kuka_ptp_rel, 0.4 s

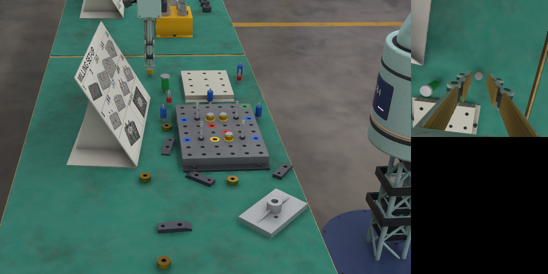R joints 23 57 84 0 39 -22, 860 -343 65, 0 0 -100, 0 -100 0, 42. Torso joints 221. Camera 902 1644 904, -11 -86 -50, -99 11 3

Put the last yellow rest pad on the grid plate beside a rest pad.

PTP_REL {A1 -0.11, A2 1.15, A3 0.25, A4 -0.02, A5 -1.40, A6 0.13}
